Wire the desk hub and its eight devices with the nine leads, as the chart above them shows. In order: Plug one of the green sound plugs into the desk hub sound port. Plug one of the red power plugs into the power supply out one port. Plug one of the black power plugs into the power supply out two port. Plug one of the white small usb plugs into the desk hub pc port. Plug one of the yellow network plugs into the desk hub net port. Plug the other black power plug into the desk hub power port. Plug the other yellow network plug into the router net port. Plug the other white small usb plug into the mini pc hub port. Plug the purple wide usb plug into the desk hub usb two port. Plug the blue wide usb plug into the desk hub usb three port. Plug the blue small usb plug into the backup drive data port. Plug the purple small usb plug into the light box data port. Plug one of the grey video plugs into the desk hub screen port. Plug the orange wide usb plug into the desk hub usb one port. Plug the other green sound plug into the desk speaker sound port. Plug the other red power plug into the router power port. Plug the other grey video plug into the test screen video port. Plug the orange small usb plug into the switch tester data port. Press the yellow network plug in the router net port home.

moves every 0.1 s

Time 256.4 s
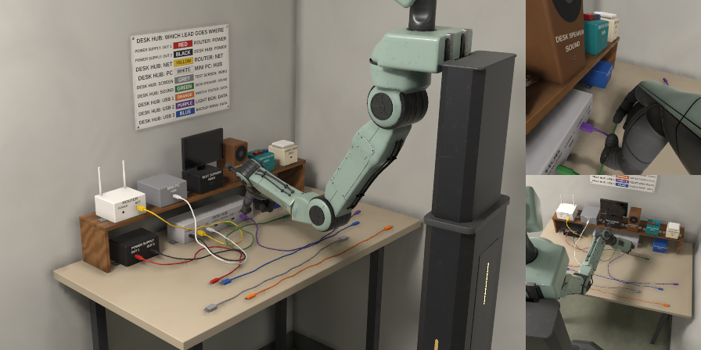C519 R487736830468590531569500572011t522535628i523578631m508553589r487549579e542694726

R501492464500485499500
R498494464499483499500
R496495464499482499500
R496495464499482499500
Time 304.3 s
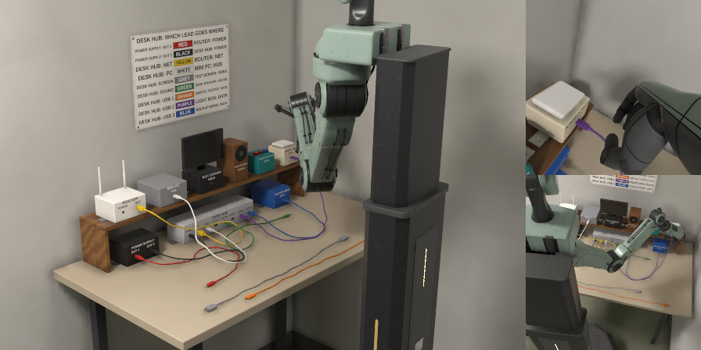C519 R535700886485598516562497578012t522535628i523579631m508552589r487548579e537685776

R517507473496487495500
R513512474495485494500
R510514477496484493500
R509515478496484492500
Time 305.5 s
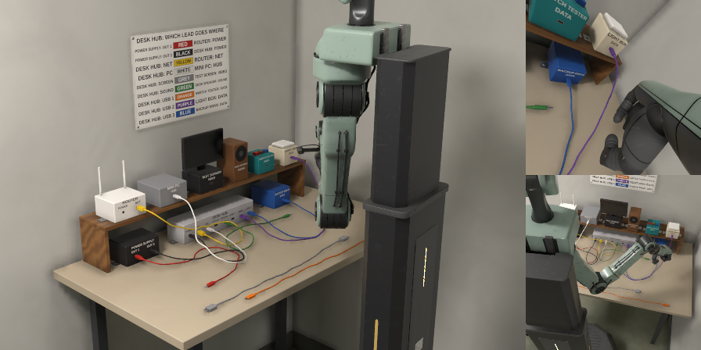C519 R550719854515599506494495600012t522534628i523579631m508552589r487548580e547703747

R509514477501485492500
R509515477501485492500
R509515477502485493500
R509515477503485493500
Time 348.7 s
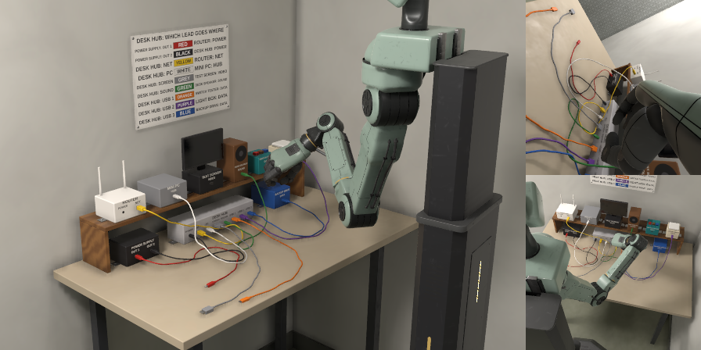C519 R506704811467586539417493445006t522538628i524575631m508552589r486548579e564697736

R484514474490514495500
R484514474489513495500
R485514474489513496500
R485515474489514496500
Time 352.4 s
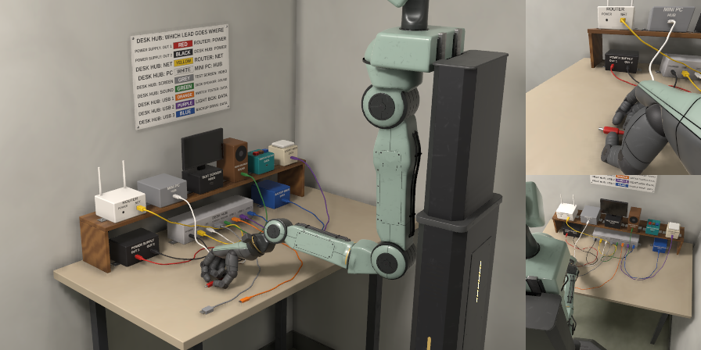C519 R458753727455583466433493573006t523538628i524575631m508552589r486548579e581710684

R500508500
hold
hold
Ri500498500
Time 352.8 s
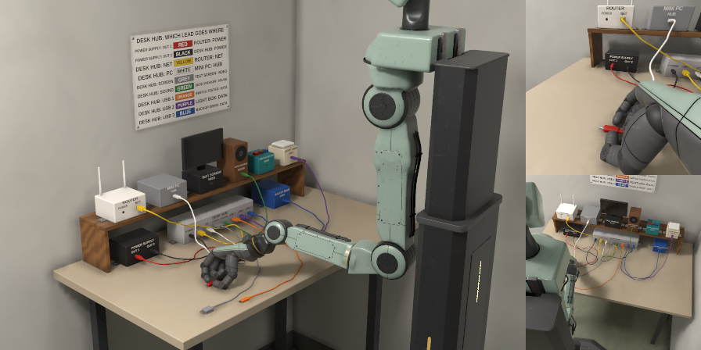C519 R458753727455583466433493573006t524538627i524575631m508552589r486548579e581710684

Rt499503502i501494500
hold
Rt498503501i501494499
Rt498502501i501494500
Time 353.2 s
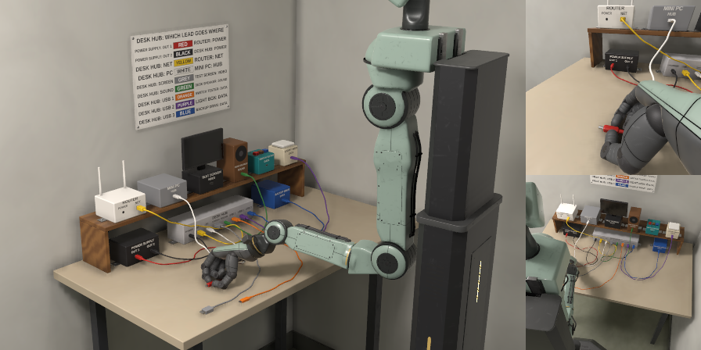C519 R458753727455583466432493573001t524541628i525568631m508552589r486548579e581710684

Rt498501499i500496498
Rt499511495i502488493m500500497r500500498
Rt501520490i504480487m500500496r500500496
R500503500t501523488i505479486
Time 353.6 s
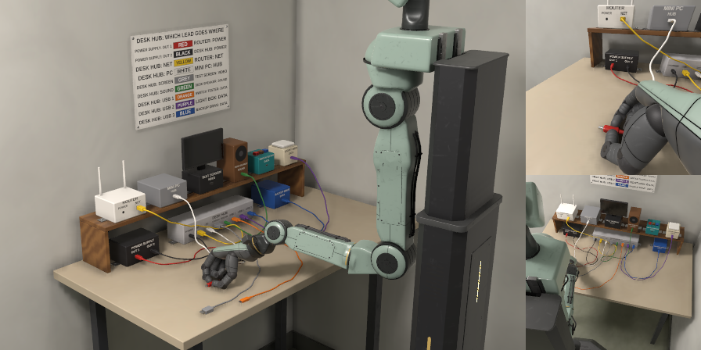C519 R458753727455583466433493573000t525541628i525566631m508553586r486548576e581710684

R500497500m500500496r500500497
R500491500t501523487i505478485m500500496r500500497
R500485500t501522488i505479486m500500496r500500497
R500485500t501518491i504482489m500500496r500501497
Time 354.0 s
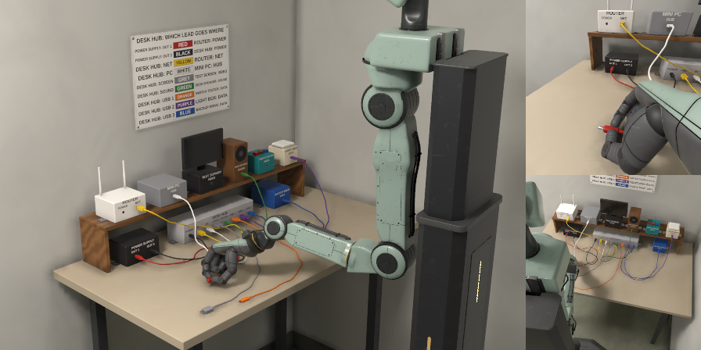C519 R458749727455583466433493574000t524542628i524567631m508553581r486548573e581710684

R500491500t500514493i503486491m500500496r500501497
R500497500t500511495i503488493r500501497
Rm500500497r500501497
Ri501488493m500501497r500501497
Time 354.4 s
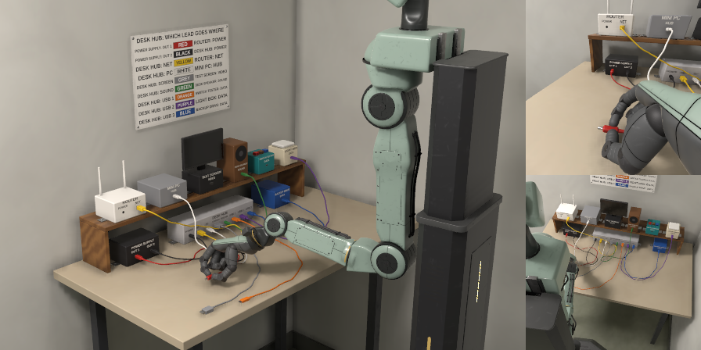C519 R458748727455583466433493574000t524542629i528566631m508553578r486550569e581710684

hold
Rm500501499r500502499
R498500499500501500500
R491499494499505498500
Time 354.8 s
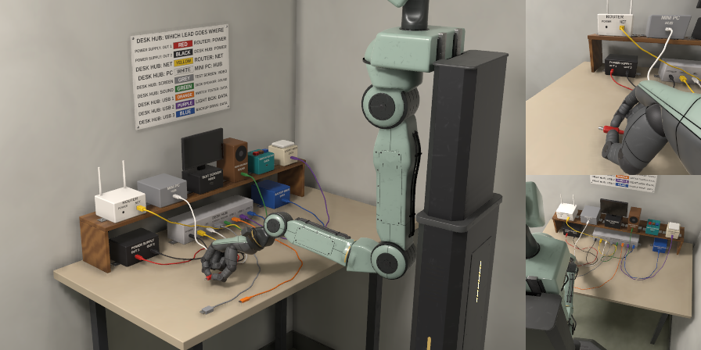C519 R457748727455583467434494575000t523542629i524567631m508554575r486552567e581710684

R483498489498509497500
R478497485498512497500t502512494i503487493
R476497483497514497500t502515492i503485491
R474495483497515497500t502517491i503483489
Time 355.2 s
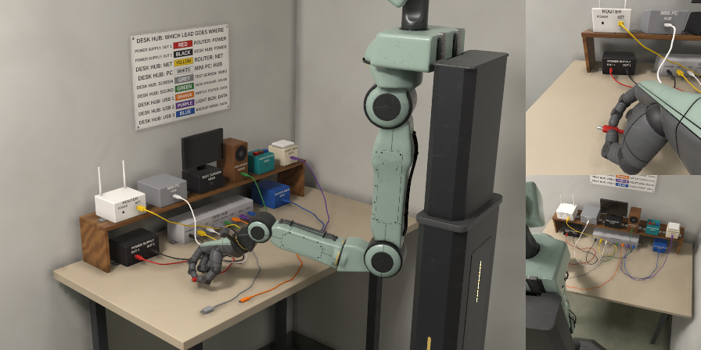C519 R447746720453584472449500586000t524542629i527566632m508554576r486552567e576710687

R472495484496516497500t502519489i501482487
R472493486496517497500t503522488i503480486
R474491489495517497500t503524486i505478484
R475489493495517497500
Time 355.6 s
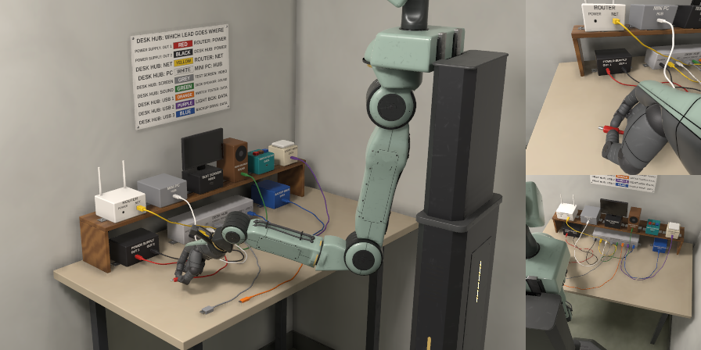C519 R435743715450584480474508596000t523542629i525566632m508554576r486552567e562709689

R477488497495517497500
R479487501495517498500
R480485504495517498500
R482483508494517498500
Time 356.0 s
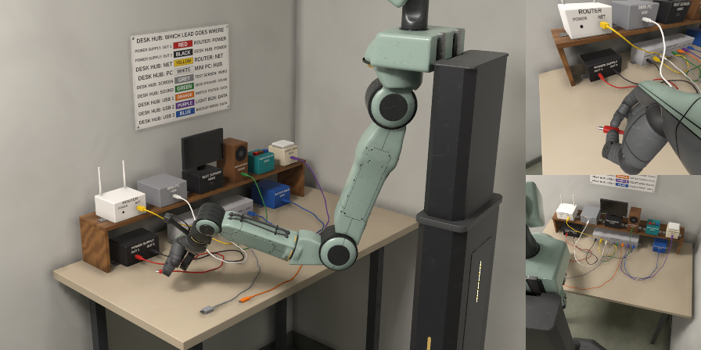C519 R426737716448584487500516599000t523542629i525566632m508554576r486552567e545706689

R484482511494517499500
R485481514495517499500
R485480516495516499500
R486479518495516500500
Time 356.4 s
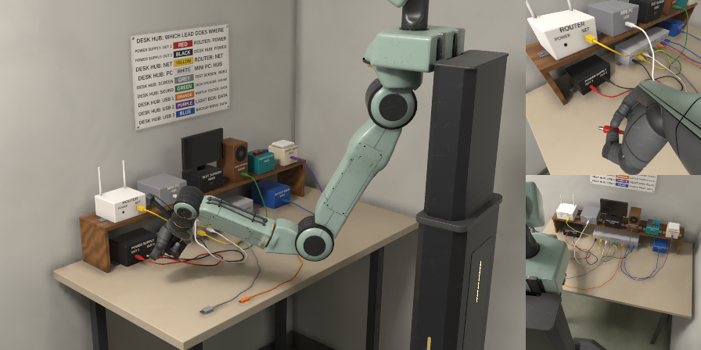C519 R419728723446584493526524594000t523542629i525566632m508554576r486552567e530700691

R487479519495517501500
R487479519495517501500
R486479519495517501500
R486479519495517501500
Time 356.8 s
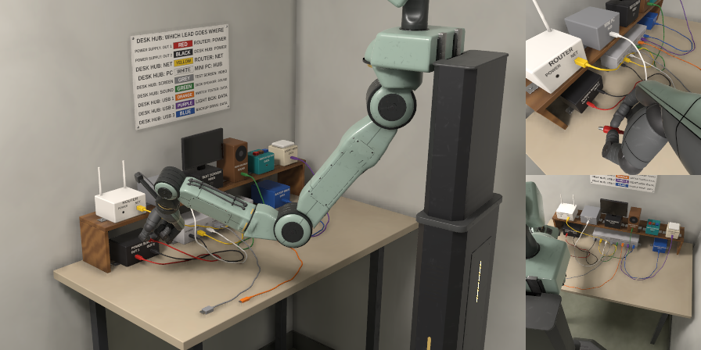C519 R413719732443582501548532581000t523542629i525566632m508554576r486552567e516692694

R486479518495517502500
R485479520495517502500
R484481524495516502500
R482486526496513502500
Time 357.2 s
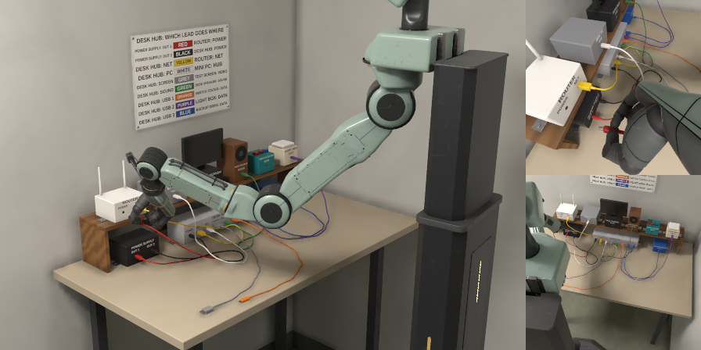C519 R405710742442581510566539564000t523542629i525566632m508554576r486552567e503680699

R481492527498510502500
R482498524499505501500
R486503521499502501500
R491503514
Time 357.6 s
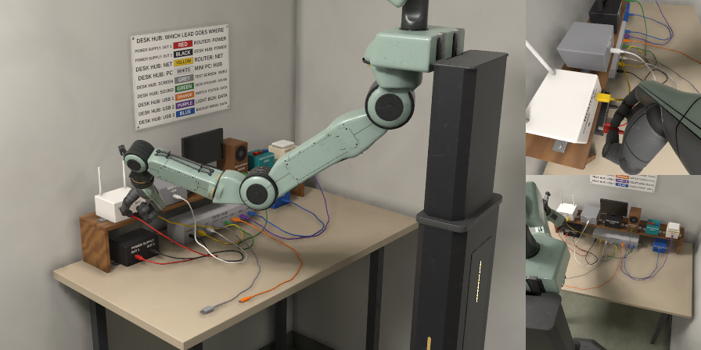C519 R398710752442580512570542558000t523542629i525566632m508554576r486552567e495670705

hold
Rt503524486i505476483
hold
Rt503523487i505478485
Rt502519490i504481488m500501498r500500498
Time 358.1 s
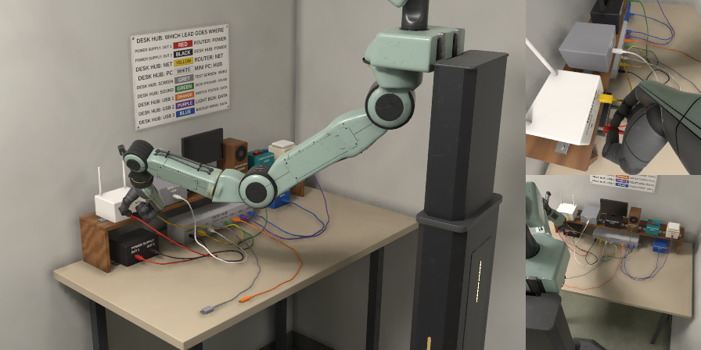C519 R398710752442580512570542558000t523542629i525566632m508554576r486552567e494669706

R499500502t501515493i503485491r500501498
R497499505501500500500t501512494i503487492r500500499
R496499505m500500501
R496500504t501515493i502485491r500499501
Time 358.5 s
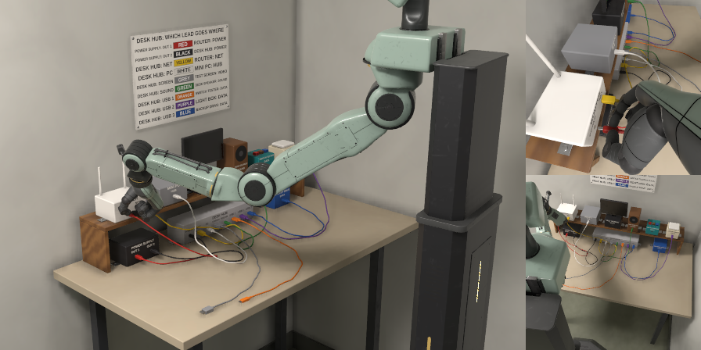C519 R397710754442580513570541558000t523542629i529566632m508555574r486552566e493667706

R497501504t502517491i500483489
R498501503t502516492i500484490
R498500502t502517491i502483489
R498500501t503520489i504481487m500499501
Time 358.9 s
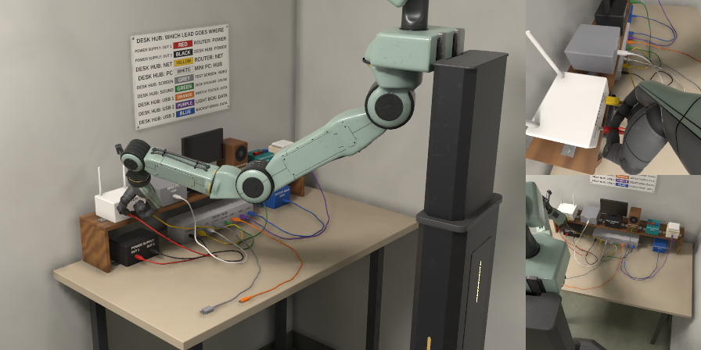C519 R396710755442580513570541559000t522542629i524566632m508555575r486552567e492666707

R497500502500501501500t503522488i505479485
R496500503500502501500t504524486i505477483
R496500503t504525485i505476482
hold
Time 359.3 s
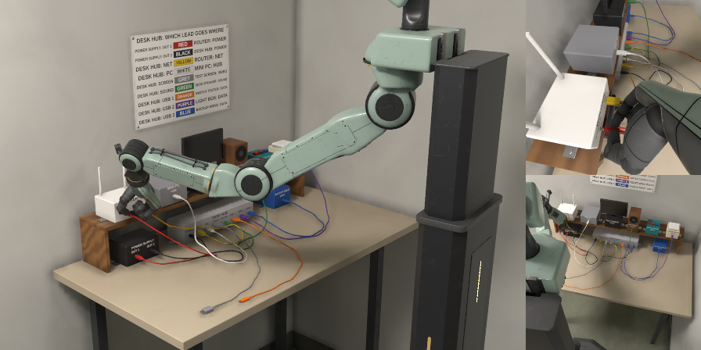C519 R395710755442580515571541557000t521542629i524567632m508554576r486552567e491664707

hold
hold
hold
R496500503
R495500503
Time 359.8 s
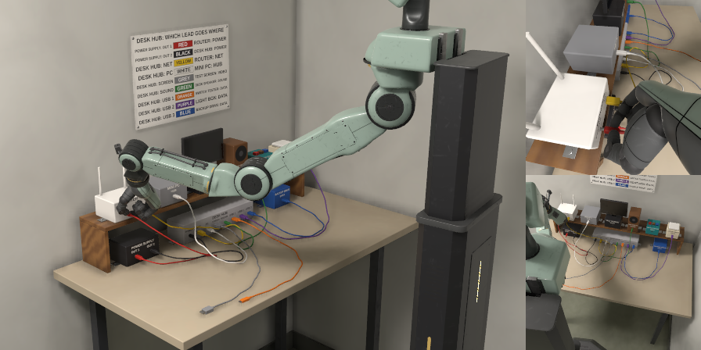C519 R395710756442580515571541557000t521543629i525567632m508554576r486552567e491664707

R494500504500500501500
R493501504
R492501505500500501500
R492500505
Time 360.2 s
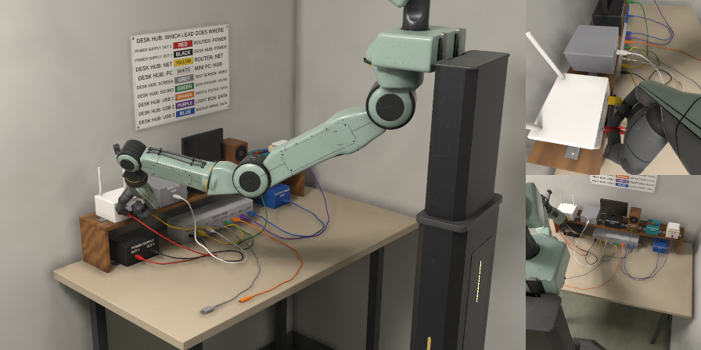C519 R394710756443580516572541556000t520543628i524567632m508554576r486552567e490662707

R493500505499500501500
R492500505499501501500
R492500506
R491500507
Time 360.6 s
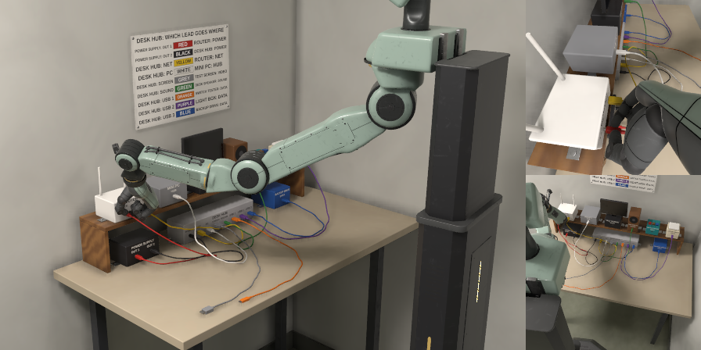C519 R394710756443580517574541554000t518543628i524567633m508554576r486552567e488660708

R491500507500499501500
R491500508
hold
hold
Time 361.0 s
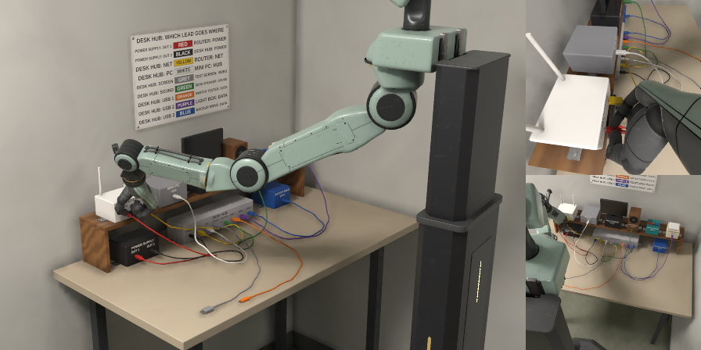C519 R394710756443580517574541554000t518544628i524567633m508554576r486552567e488659708

hold
R495500503t507521489i505477484m500500501r500500501
R499500500t506511494i503488491m500499506r500498506
R499501500t504500499i500501496m500499510r500500508
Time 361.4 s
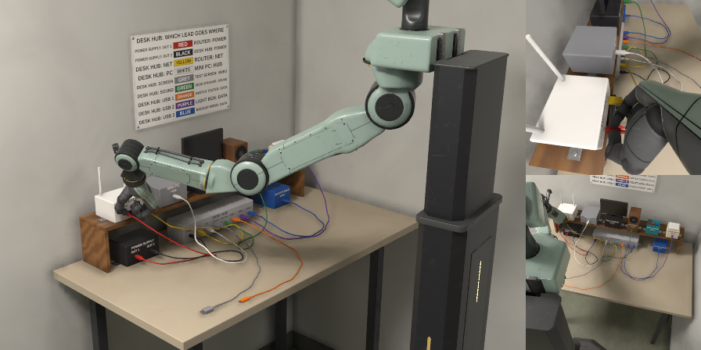C519 R394710756443580518574541553000t520543628i525567632m508553580r486550570e489660707

R500500500t503496501i499507498m500501509r500498510
R505494500t502495501m500500507r500498508
R510489498i499506500m500499504
R512486497m500499503
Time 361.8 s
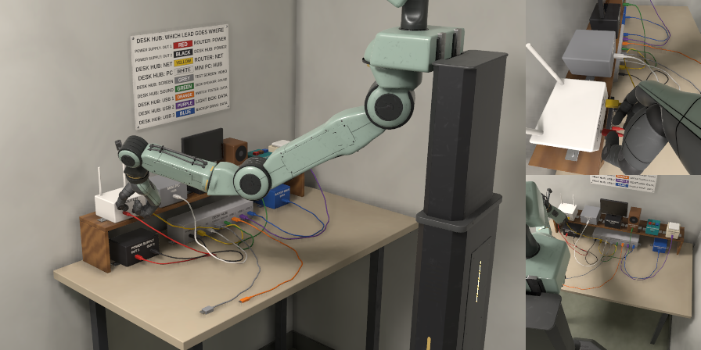C519 R396707756442580516573541554006t522539629i524575630m508552589r486548580e491664707

R511487496t499500500i500501500
R506493498t500501500i500499500
Rt500501500
hold
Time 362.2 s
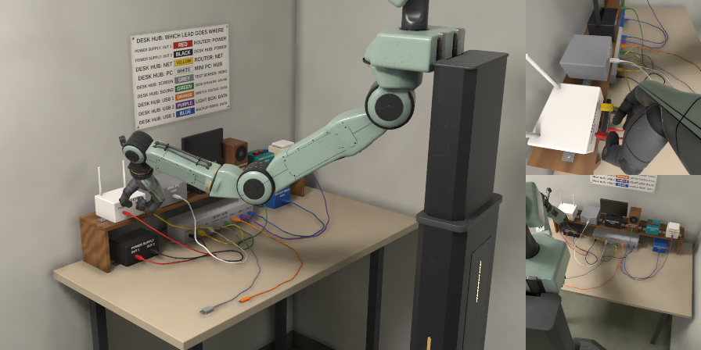C519 R399704755442580516573542555005t522539629i524574630m508552589r486548580e493667706

R500500500i500499500
R500499499501500499500
R500500498503499497500
R499502498506498495500
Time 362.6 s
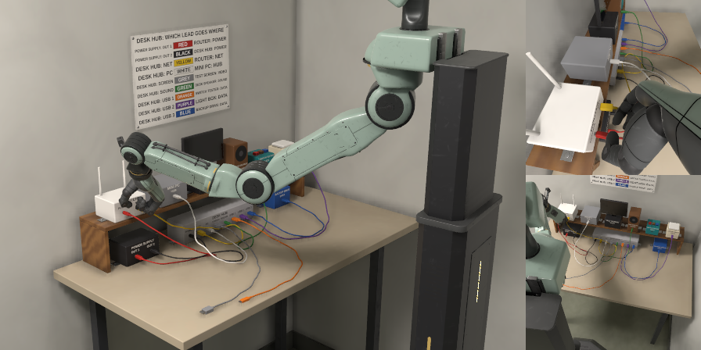C519 R399704754444581517573539556004t522539629i524574630m508552589r486548580e492666706

R498503497510497492500
R498504496512496490500
R499504496512496490500
R499504496512496491500
